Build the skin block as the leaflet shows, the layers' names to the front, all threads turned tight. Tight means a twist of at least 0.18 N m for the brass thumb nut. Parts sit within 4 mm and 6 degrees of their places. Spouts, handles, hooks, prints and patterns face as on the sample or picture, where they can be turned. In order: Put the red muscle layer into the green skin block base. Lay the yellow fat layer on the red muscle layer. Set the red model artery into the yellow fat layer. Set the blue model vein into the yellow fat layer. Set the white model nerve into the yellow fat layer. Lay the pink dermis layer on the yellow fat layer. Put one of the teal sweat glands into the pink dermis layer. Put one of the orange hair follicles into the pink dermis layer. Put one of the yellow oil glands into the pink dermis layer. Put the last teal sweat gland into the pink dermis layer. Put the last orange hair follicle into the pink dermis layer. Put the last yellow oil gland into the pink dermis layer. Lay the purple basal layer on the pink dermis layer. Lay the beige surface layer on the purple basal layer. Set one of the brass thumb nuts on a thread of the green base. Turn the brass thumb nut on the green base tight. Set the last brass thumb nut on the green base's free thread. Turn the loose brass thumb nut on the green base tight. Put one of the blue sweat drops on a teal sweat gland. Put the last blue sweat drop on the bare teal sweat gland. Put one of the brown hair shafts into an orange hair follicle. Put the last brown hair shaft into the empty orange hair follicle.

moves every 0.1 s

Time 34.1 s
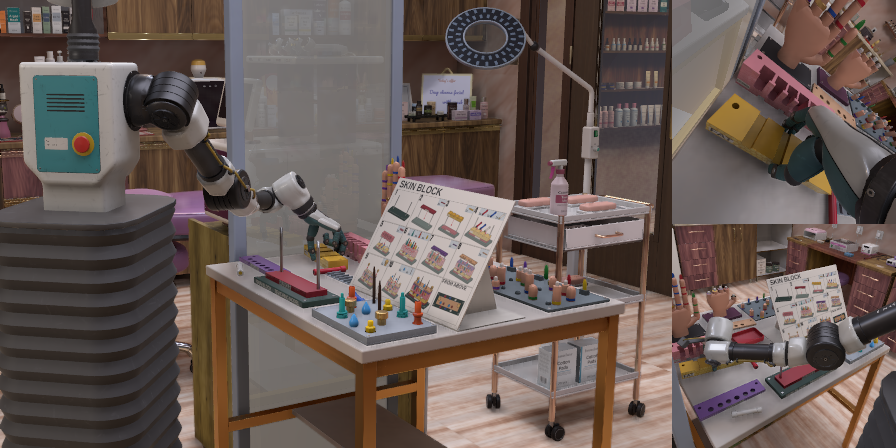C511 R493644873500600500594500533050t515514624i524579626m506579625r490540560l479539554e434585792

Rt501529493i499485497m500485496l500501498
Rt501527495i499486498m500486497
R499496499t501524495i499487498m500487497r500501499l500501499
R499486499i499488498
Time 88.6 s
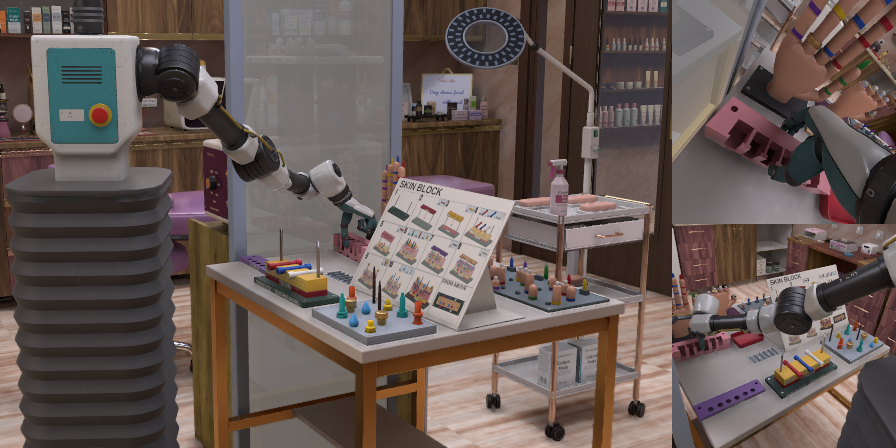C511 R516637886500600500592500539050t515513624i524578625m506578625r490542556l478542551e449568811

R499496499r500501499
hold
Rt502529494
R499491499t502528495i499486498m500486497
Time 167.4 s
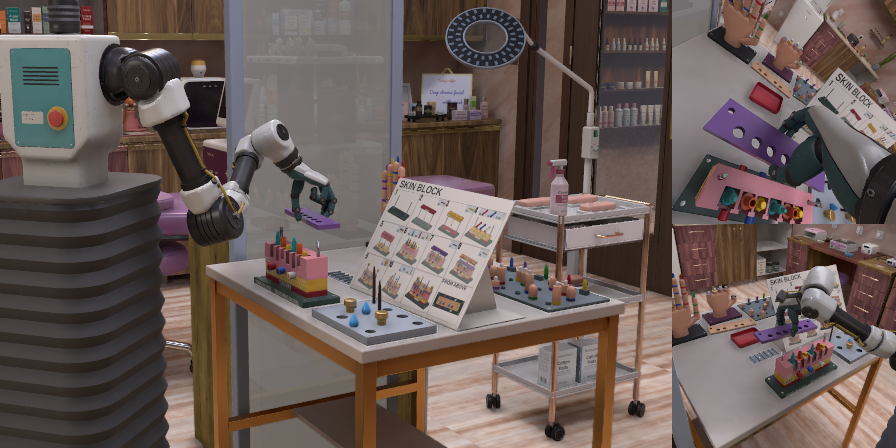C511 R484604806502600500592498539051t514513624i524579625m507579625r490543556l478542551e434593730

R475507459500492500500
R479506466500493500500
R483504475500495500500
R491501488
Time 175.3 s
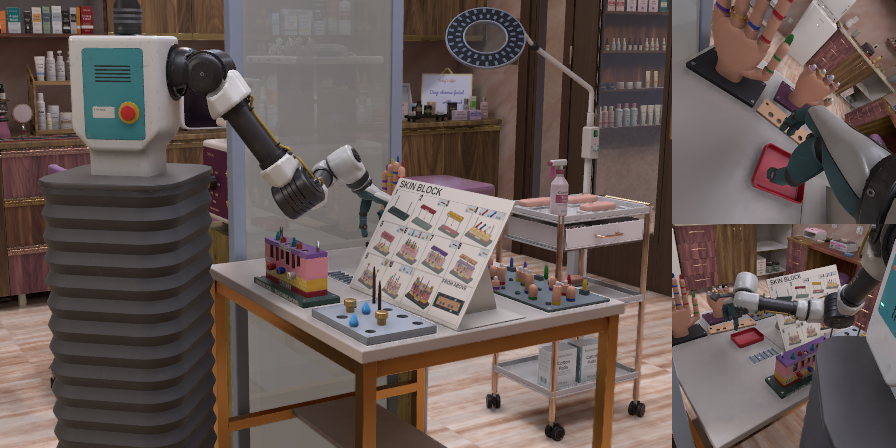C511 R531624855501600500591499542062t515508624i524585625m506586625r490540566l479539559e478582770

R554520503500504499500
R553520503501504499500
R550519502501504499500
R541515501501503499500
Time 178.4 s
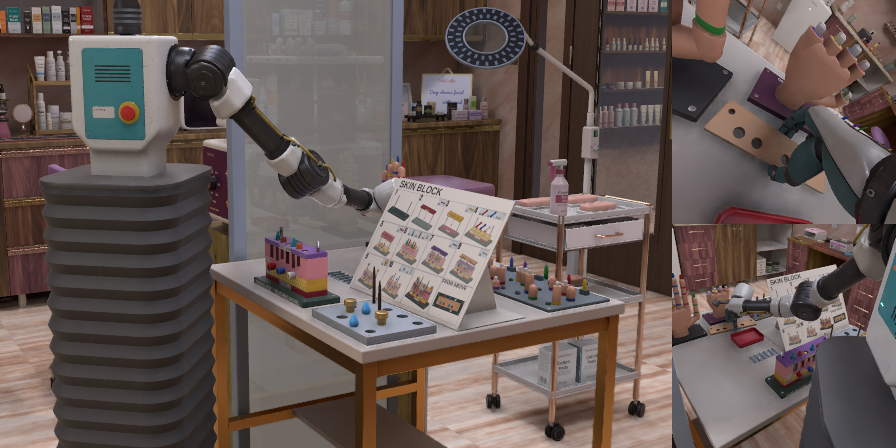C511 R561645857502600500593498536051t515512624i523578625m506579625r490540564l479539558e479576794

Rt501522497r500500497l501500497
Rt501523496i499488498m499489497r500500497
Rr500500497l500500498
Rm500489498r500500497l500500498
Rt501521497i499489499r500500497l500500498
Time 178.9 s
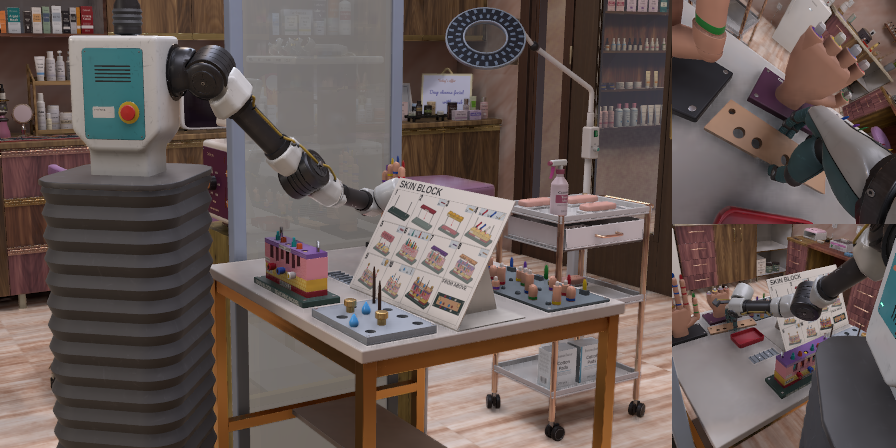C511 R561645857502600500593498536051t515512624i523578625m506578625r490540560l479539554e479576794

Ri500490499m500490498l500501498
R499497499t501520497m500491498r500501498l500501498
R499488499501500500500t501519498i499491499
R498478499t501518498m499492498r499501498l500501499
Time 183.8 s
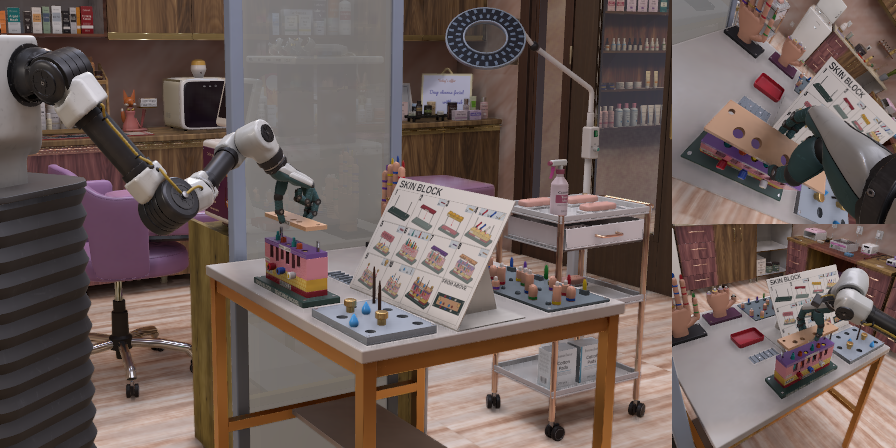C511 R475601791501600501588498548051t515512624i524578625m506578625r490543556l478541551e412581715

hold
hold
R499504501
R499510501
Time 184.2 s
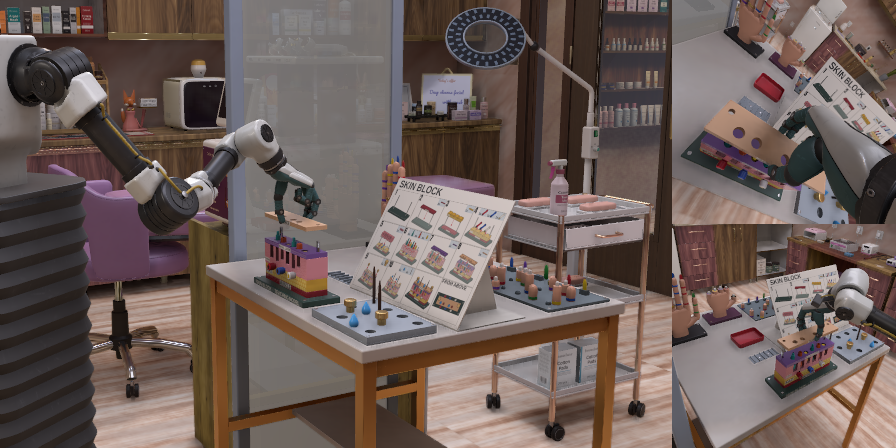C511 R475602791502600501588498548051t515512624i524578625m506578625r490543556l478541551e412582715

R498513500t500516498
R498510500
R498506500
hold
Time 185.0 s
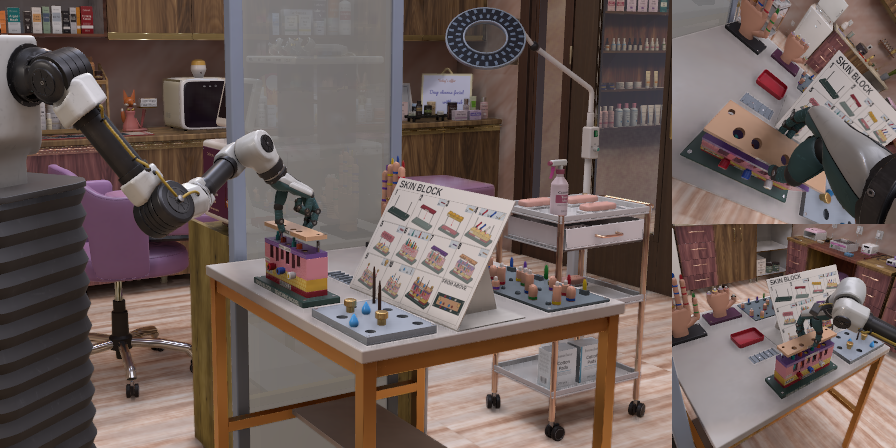C511 R475608791501600501588498548051t515512624i524578625m506578625r490543556l478541551e410583715

R500505500
R499504500
R499503500
hold
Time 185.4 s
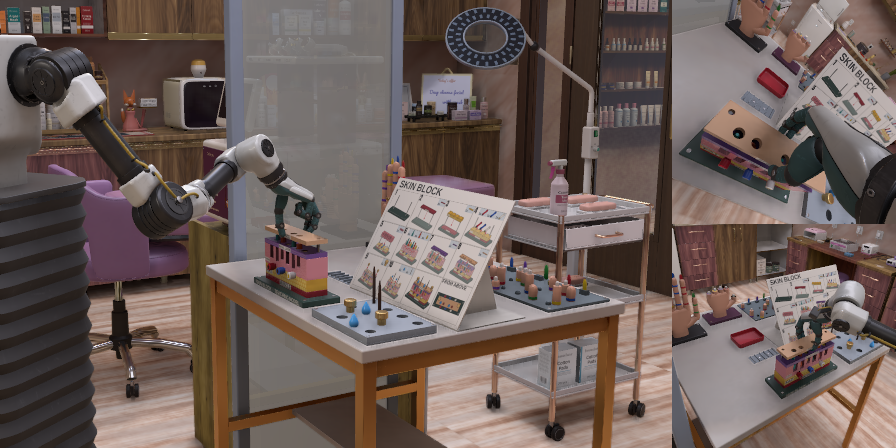C511 R476610791501600501588498548051t515512624i524578625m506578625r490543556l478541551e409584715

hold
hold
R498503500
R498508500
R498511500
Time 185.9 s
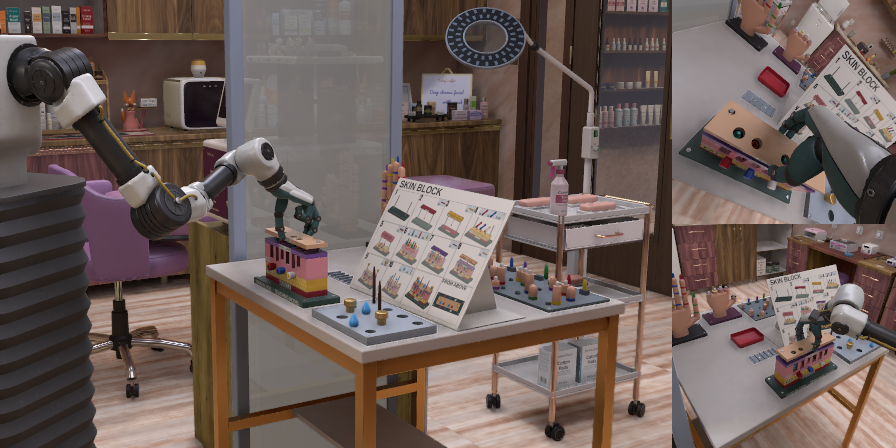C511 R476612791501600501588498548051t515512624i524578625m506578625r490543556l478541551e408584715

R499509500t501512499i499494499m500494499
R499506500t500504500i500498500m500498500
R499503500t500499500i500501500m500501500
Rt500497500i500503500m500503500
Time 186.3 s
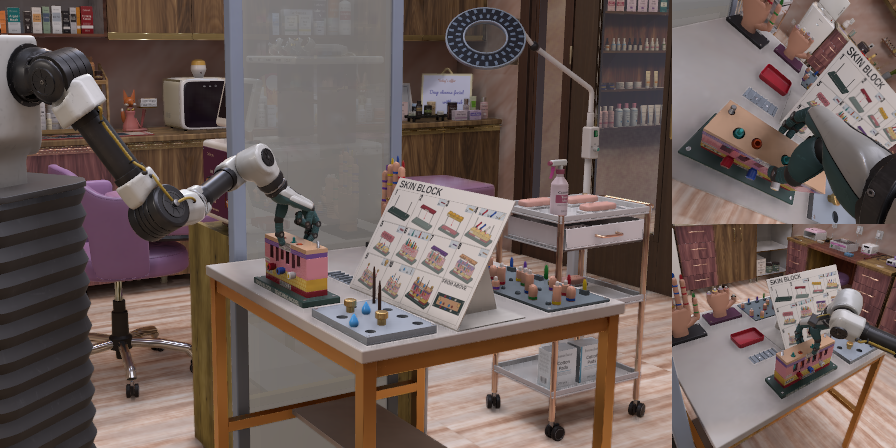C511 R476615791501600501588498548053t515511624i523579626m506579626r490543556l478541551e407585715

Rt500496500i500505500m500505500
Rt500494500i500509500m500509500r500498504l500500503
Rt500497500i500506500m500506500r500499504l500499503
Rr500498507l501498506
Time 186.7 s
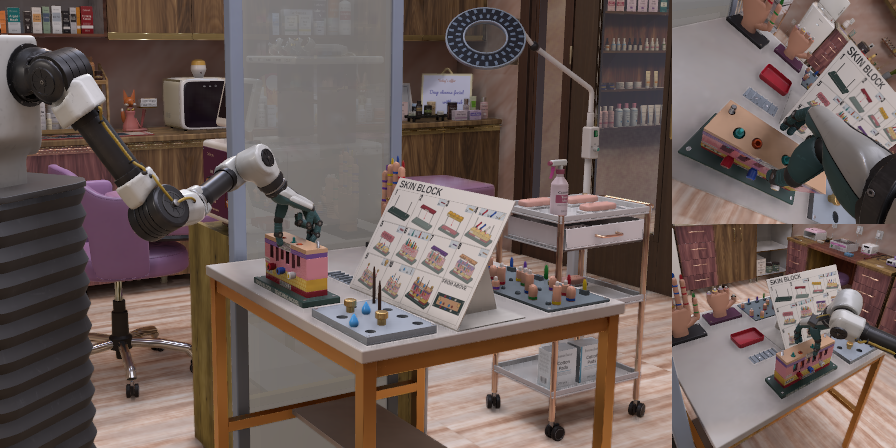C511 R476615791501600501588498548067t515505624i523587626m506587625r490541560l478541554e407585715

R499492500l500499503
R499481499r500499505
R501475496500502500500t500512500i500489500m500488500r500500503l500499503
R505480489500504500500
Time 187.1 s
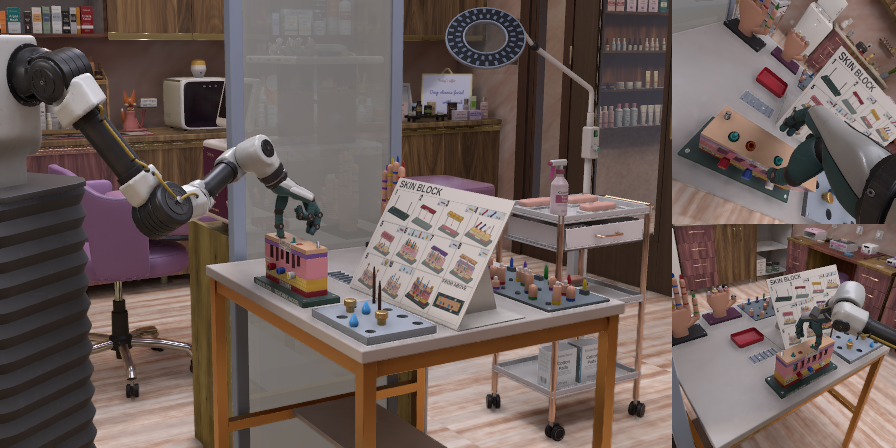C511 R476609790501600501588498547055t515511625i524581626m506581626r490540565l478539558e409584714

R512489478500508500500t500511500i500489500m500488500
R520498465499512500500t500503500l501500501
R525503456499515500500t500503500i500497500
R528505451500517500500t500503500
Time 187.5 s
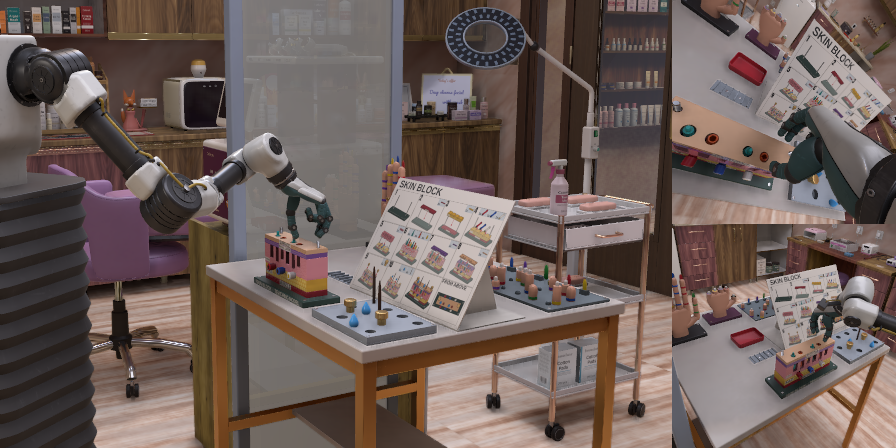C511 R484609776502600500595499531040t515518625i523574626m506573626r490540566l479539559e415578704

R529504449500518500500t501504499i500496499m500497499
R529504450500518500500t501500500i500499500m500500499
R529504449500518500500t500501500m500501500
R529505450500518501500
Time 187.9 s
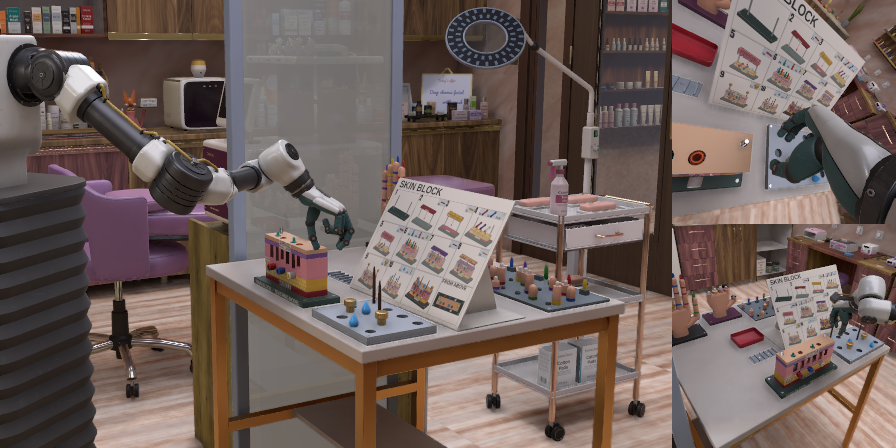C511 R495611758501600500600499509037t515520624i524572625m506572625r490540566l479539559e423565688

R529505450500518501500
R529505450499518500500
R530504449499518500500
R529504449499518500500
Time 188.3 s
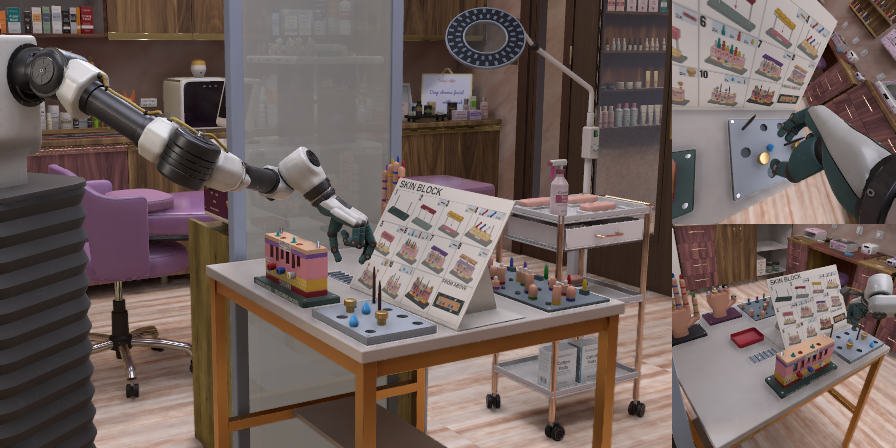C511 R509614735500600500598500482037t515521624i524572626m506573625r490540566l479539559e428553680

R529504449500518500500
R528505450500518500500
R526509454500517500500
R521518463500513500500
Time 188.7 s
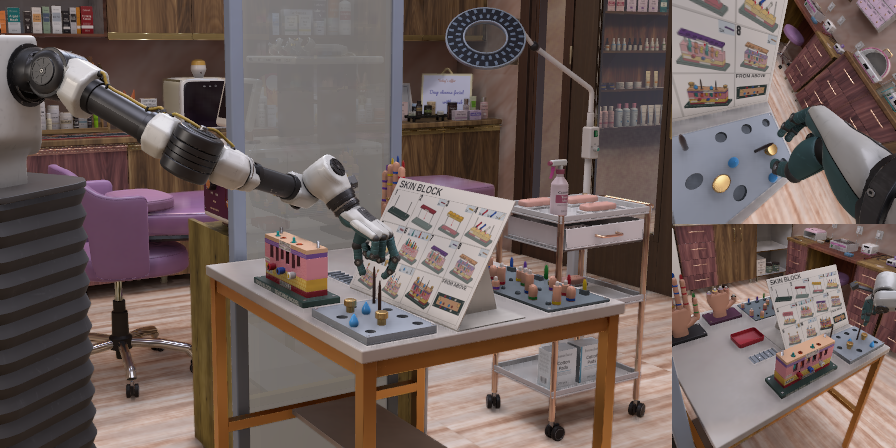C511 R520617716500600500591500459037t515521624i524572626m506573625r490540566l479539559e430550681

R513526475499509500500
R505529488
R500523498
R498512502500500499500
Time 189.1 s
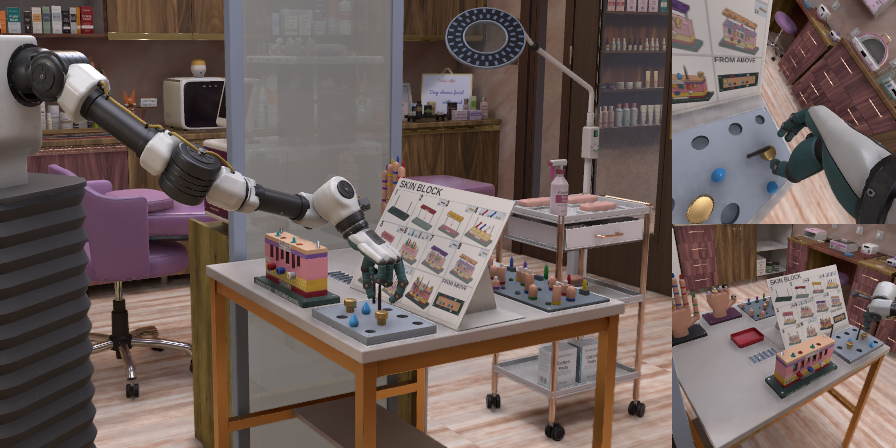C511 R523628711499600500589501454036t515521624i524572626m506573625r490540566l479539559e427561689

hold
hold
hold
R497508500
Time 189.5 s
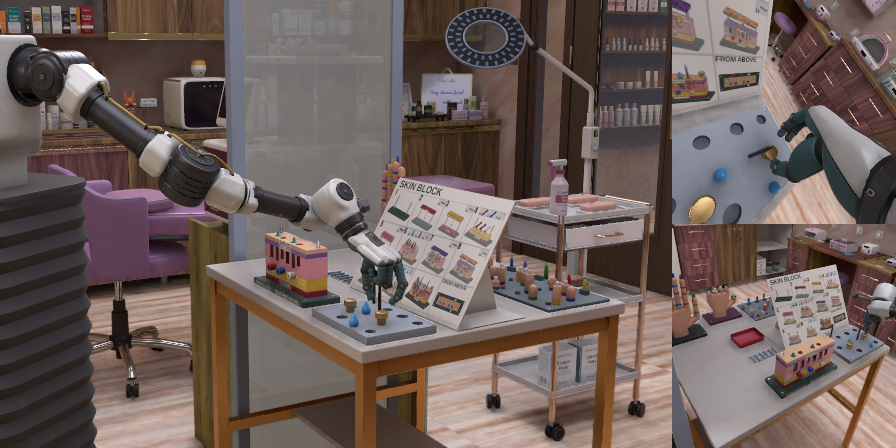C511 R523628711500600500589500453036t515521624i524572626m506573625r490540566l479539559e427562690

R497518501t500505500i500494500m500495500
R497522501
R498516502t500505500i500494500m500495500
R498508501t500504500i500494500m500495500
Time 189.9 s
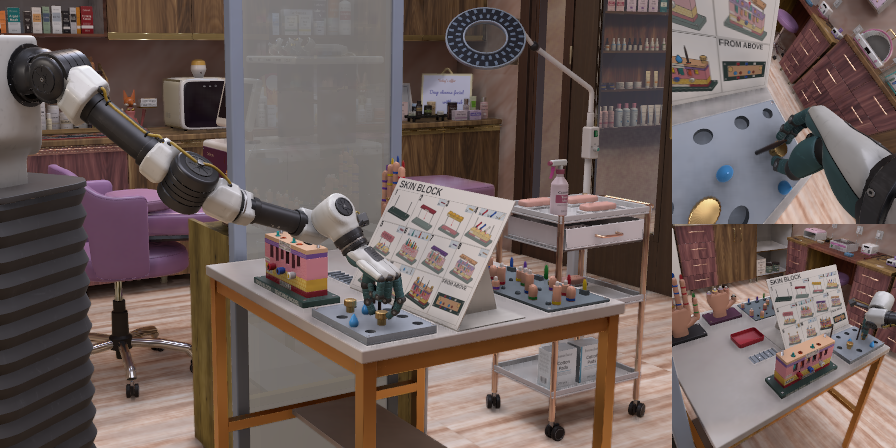C511 R523637711500600500589500454025t515526624i524566626m506568625r490540566l479539559e425566696

R498502500499499499500t500504500i500494500m500495500
Rt500504500i500494500m500495500
R498498500500500500500t500499500i500499500m500497500
Rt501507498i499496498m500497498
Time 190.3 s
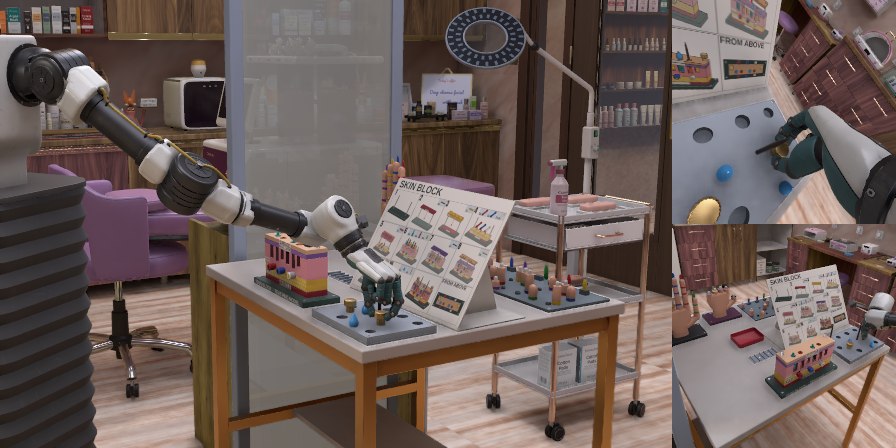C511 R523637711500600500589500454022t515526625i524562626m506564626r490540566l479539559e425567697

Rt501514496i499494497m500495497r500500497l500500498
Rt502517495i499493497m500495497
R498491500i499493498m500494498r500500497l501500497
R498480499t502514496r500500497l501501497
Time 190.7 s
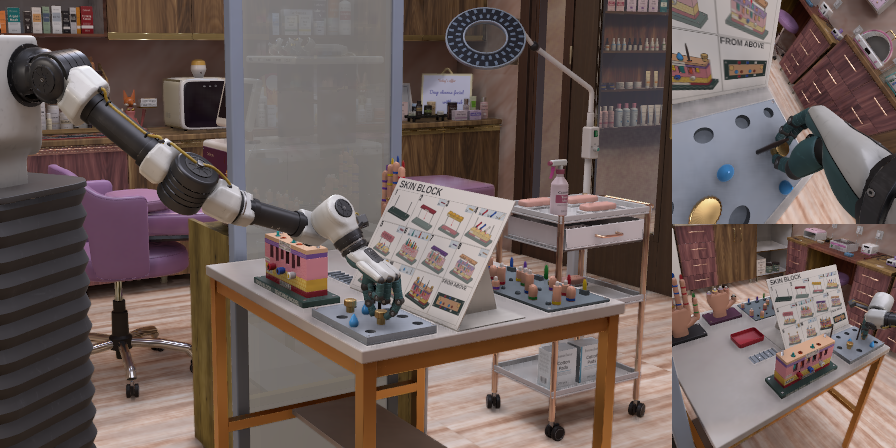C511 R523637711500600500589500454019t515529624i524562625m506564625r490540563l479539557e425567697

R496467500498499500500i499492498r500500497
R490456502494498502500t502514496m500493497r500500497l500500498
R483453509490496505500t502516495i498490497m499492497r500500497l500500498
R477455518488493506500l500500498
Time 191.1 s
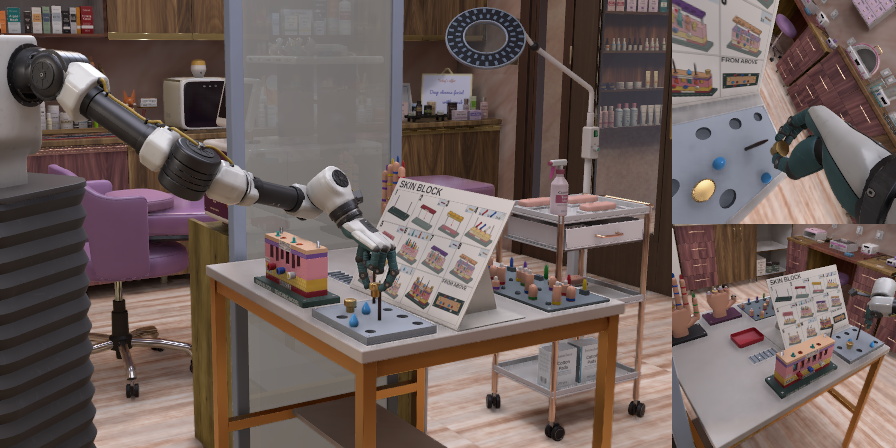C511 R518620713497600491590499457019t515529624i524562625m506564625r490540559l479540553e428558686

R474464530490489506500i498491497r500501497l500501498
R472471542493484506500
R472477549496482505500
R473479550499481504500r499501499l500501499
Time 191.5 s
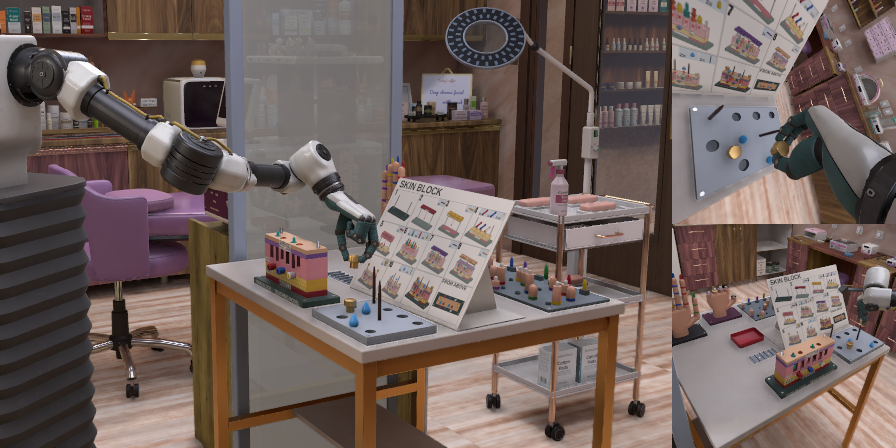C511 R508610729493598481597502477019t515529624i524562625m506563625r490541557l479540552e429555685

R474479551500480502500
R475480551501479501500
R477483552500480500500r500502499
R479485554500481500500
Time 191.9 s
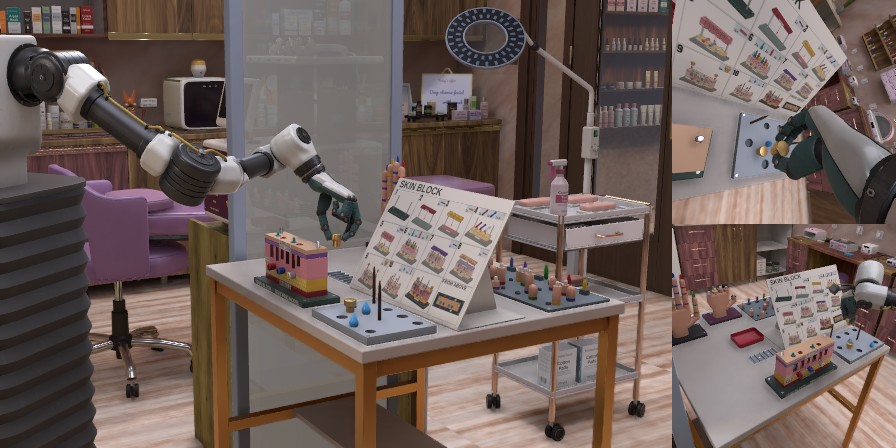C511 R499603749498598479600503505019t515529624i524562625m506563625r490543556l478541551e427562691

R479489557499482500500
R479492557499482500500
R478495555499482500500
R476496554501482501500
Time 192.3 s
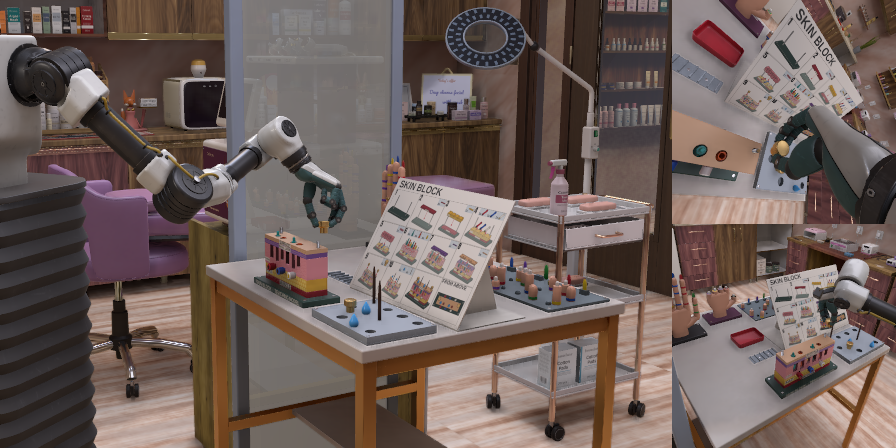C511 R491600772503598478595504529019t515529624i524562625m506563625r490543556l478541551e420574711

R473496552503482502500
R470496550505482503500
R469495547507482504500
R468496546508482504500
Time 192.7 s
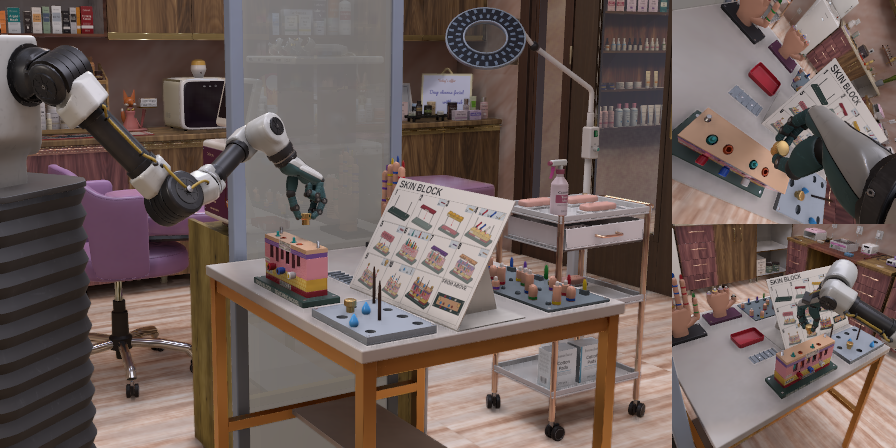C511 R480599792503599486585505553019t515529624i524562625m506563625r490543556l478541551e413579725

R468496545509483504500
R467497545509483503500
R471497540508485502500
R477498532506488501500
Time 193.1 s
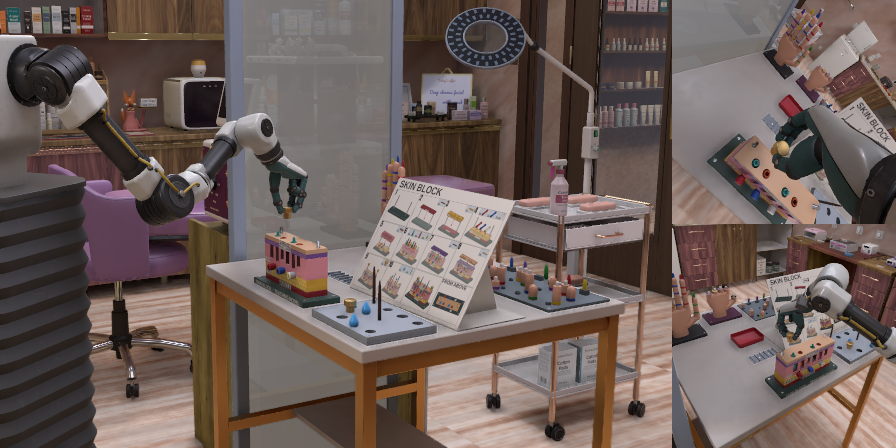C511 R468599810501600497571501570019t515529624i524562625m506563625r490543556l478541551e407582734

R485497521504492501500
R493498509
hold
R499498499501500500500
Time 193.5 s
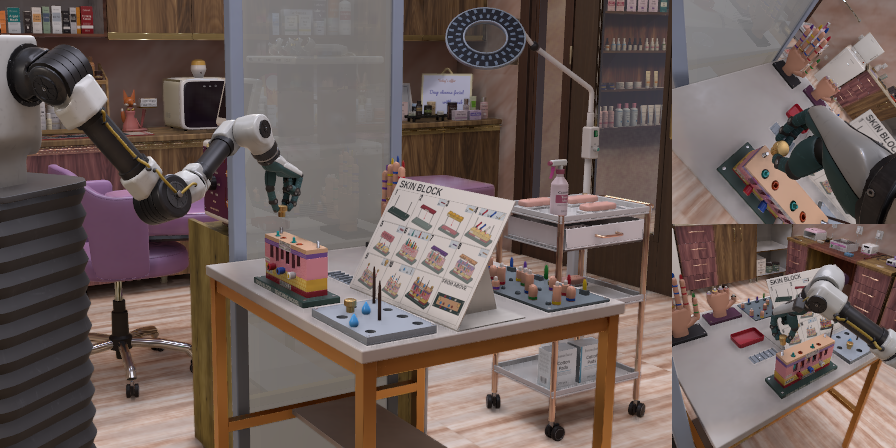C511 R466599814500600499567500574019t515529624i524562625m506563625r490543556l478541551e405582737

hold
hold
R498505499
R497511499
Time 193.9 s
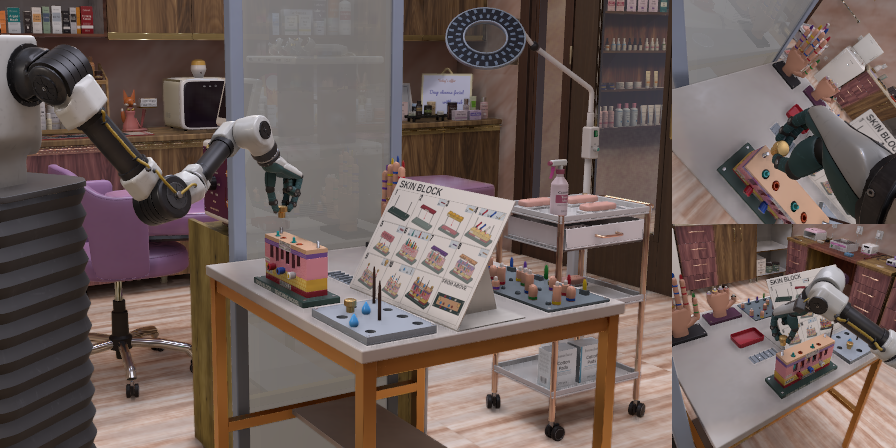C511 R466601814500600500567500574019t515529624i524562625m506563625r490543556l478541551e405582737

R496514499t501516496l500501500
R497511499
R498509499
R499507500
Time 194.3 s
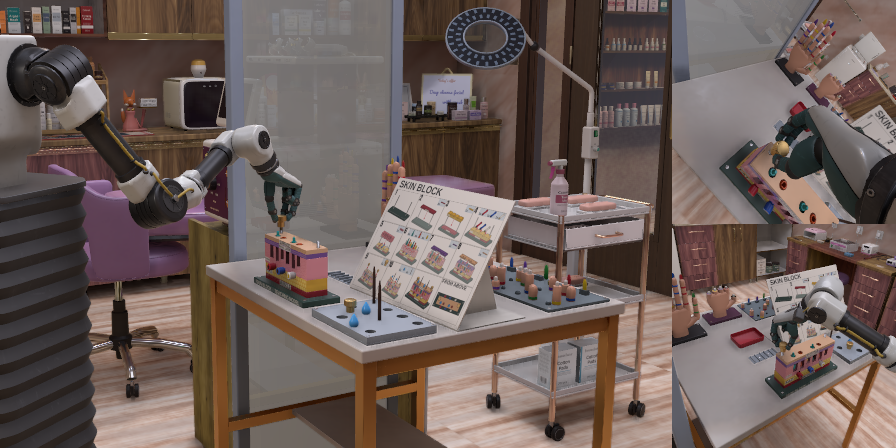C511 R465606814501600500567500574019t515529624i524562625m506563625r490544556l478542551e403584735

R498503500
hold
R498498500
hold
hold
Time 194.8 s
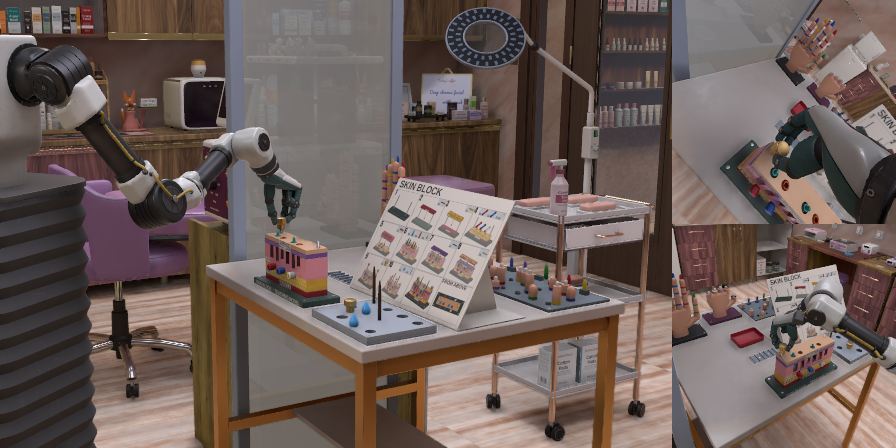C511 R465607814500600500567500574019t514529624i524562625m506563625r490544556l478542551e403584735

R499502499t502518494i498489497
R499506499500502500500t502519494m500492497
R499505499500511500500
R499501500500523500500
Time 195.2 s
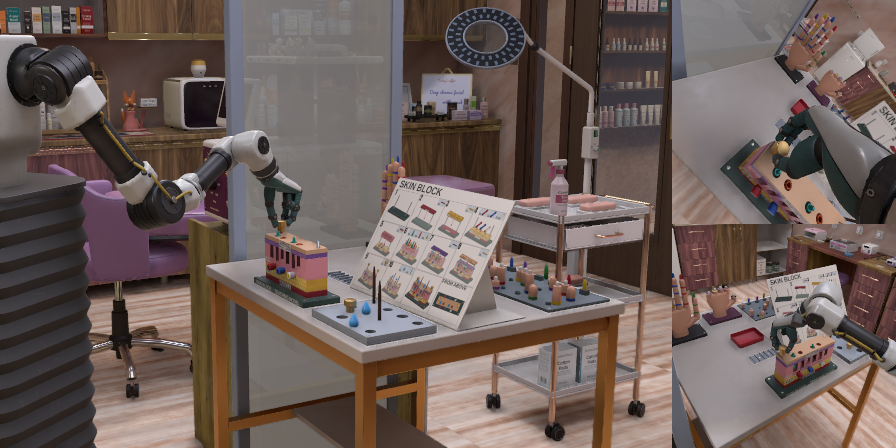C511 R465609814500600500571499570018t514529624i523562626m506564625r490544556l478542551e402585736

R499499500499536500500
R499499500499545500500
R499499500499549500500
R499499500500551500500
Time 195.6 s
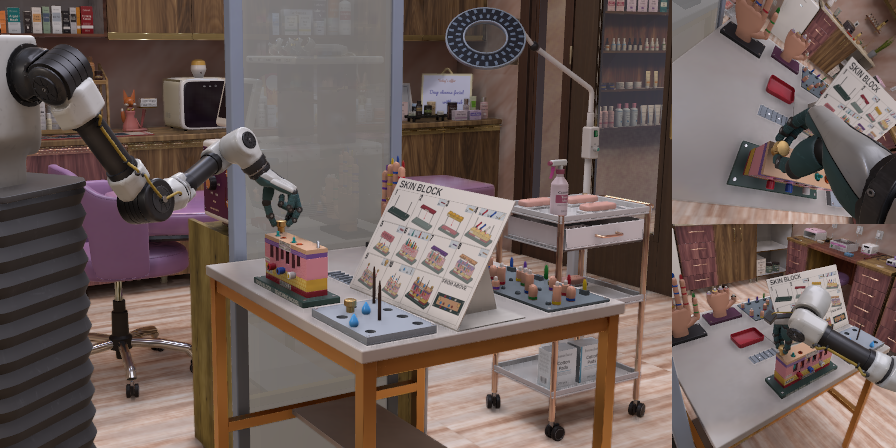C511 R466609814500600500595500530018t514529624i523562626m506564625r490544556l478542551e394584748

R499499499500552500500
R499499499499551500500
R499499499499550500500
R499499499499548500500
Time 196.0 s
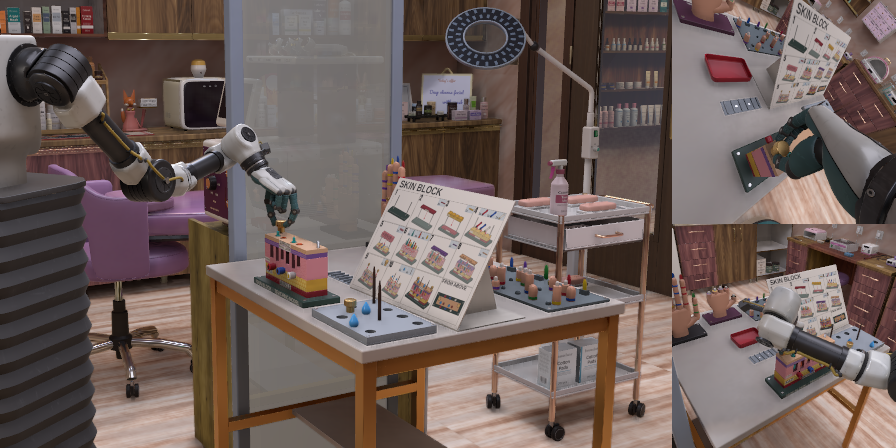C511 R466609814500600500588500453018t514529624i523562626m506564625r490544556l478542551e394573763

R499499499500541500500
R499499499500533500500
R498499499500520500500
R498499499t505519494i498489496
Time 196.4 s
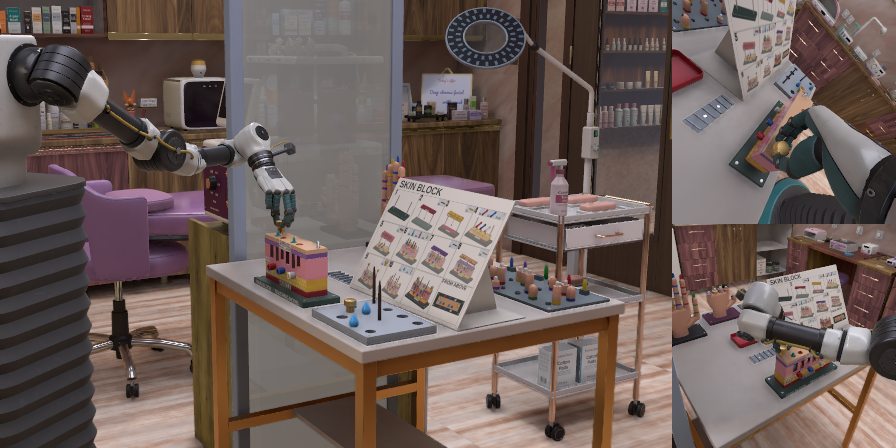C511 R466609814500600500558499418018t513529624i523562626m506564625r490544556l478542551e398559774

hold
hold
R498497498500498500500t502511497i499494498m500495498
R498495498500496500500t499501500i500499500m500499500
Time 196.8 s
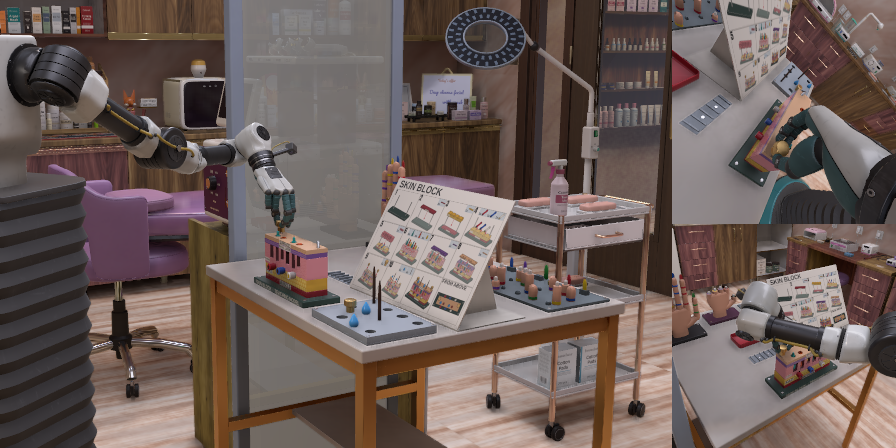C511 R466609814500600500557500418019t515529624i523562626m506564625r490544556l478542551e398559774

Rt499498500i500502500m500502500
R498496498501497500500t499496500i500504500m500504500
R498497498501491500500t499494500i500509500m500508500r500499502l500499501
R499498499500481500500t500494500i500508500m500506500r500498503l501498503
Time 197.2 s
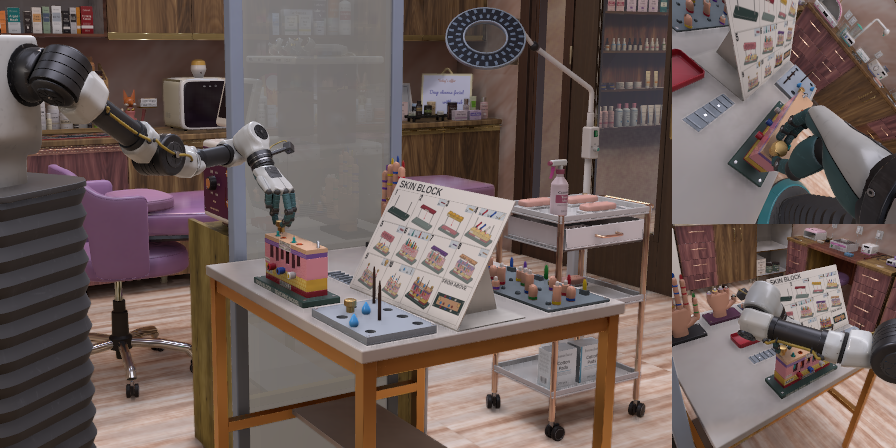C511 R466608813500600500563500422028t514525624i523567626m506568625r490543556l478542551e397563771

R499499500500467500500t501497500i500505500r500498507l501498506
R499499500500456500500t501500500i500501500r500499504l500499503
R499498499500449499500i500499500m501500500l500500502
R499498499501444499500r500500502l500500502
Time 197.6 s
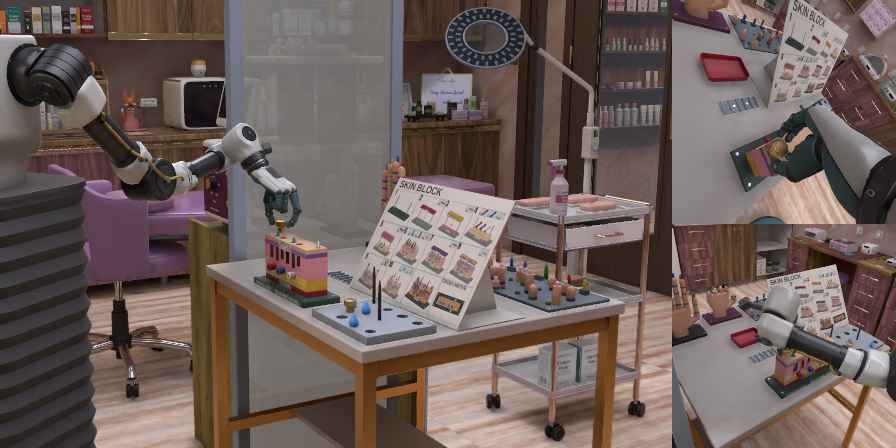C511 R466608814500600500594500467034t515522624i523572626m506572625r490541562l478540556e393576760

R499498499501442500500
R499498499500441500500r500500502
R499497500500441499500r500500502l501500502
R498498500500441500500
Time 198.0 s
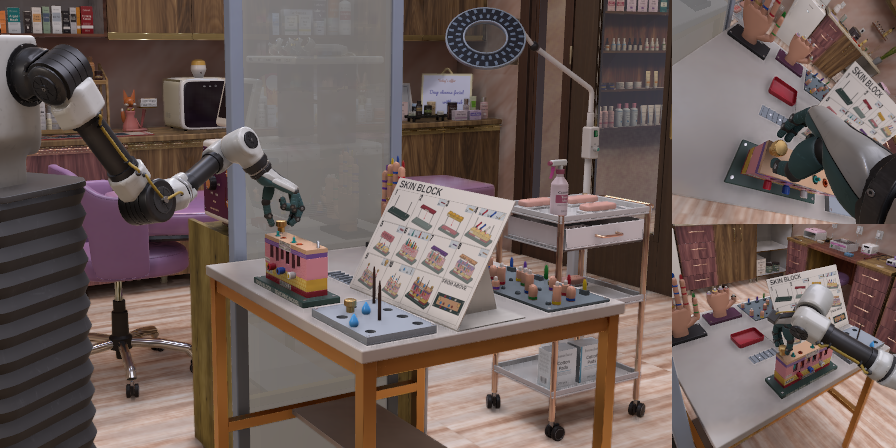C511 R466608813500600499594500535034t515522624i523571626m507572625r490541564l478540558e397585742

R498498501501441500500
R499498500501441501500r500499501l500499501
R499498500501442501500
R499497500501445501500r500499501
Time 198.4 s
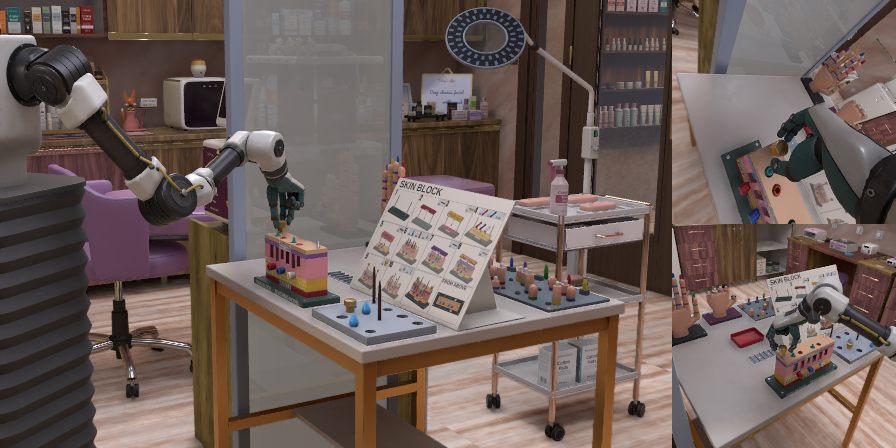C511 R466609813501600499530501596034t515522624i523571626m507572625r490540566l478539560e411580731

R499497500501447501500
R499497500500448501500
R499497500500451501500t500505500i500493500m500495500
R498498500501458500500
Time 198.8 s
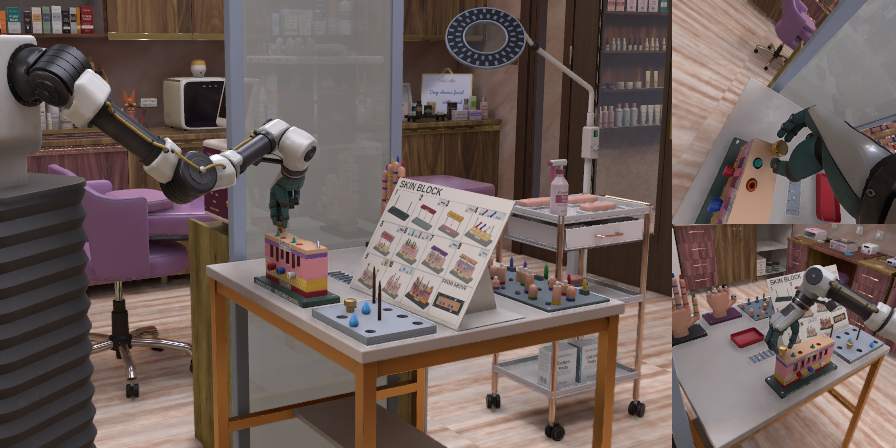C511 R466608814500600499460501592032t515523624i524570626m507570625r490540566l478539560e420568740

R498498499501469500500t500505500i500493499m500495500
R498498499500483500500t500505500i500493499m500495500
Rt500499500i500494500m500495500
Ri500499500m500495500
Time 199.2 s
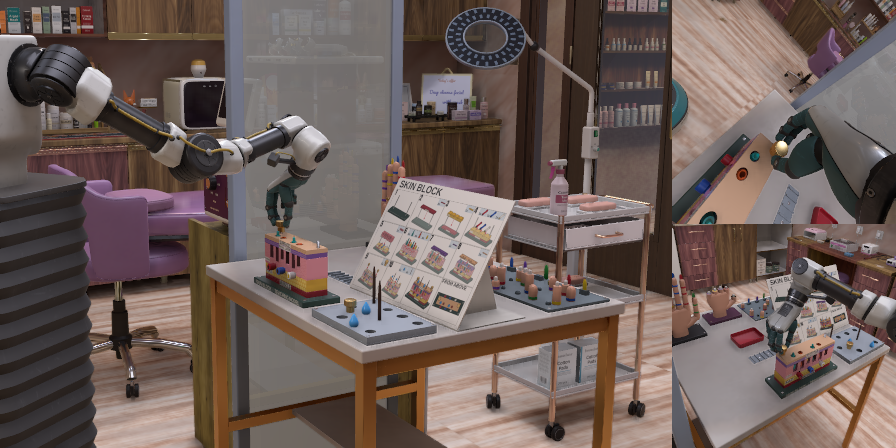C511 R466609814500600500436500577022t515526625i524563626m507564625r490540566l478539560e422561748

R499498499500504500500t500504499i500498499m500499499
R499499499500514500500t501513497i499495498m499497498r500500498l501500498
R499499498500526500500t501518495i499492497m499495497r500500497
R498499498500538500500m500494498r500500497l501500497
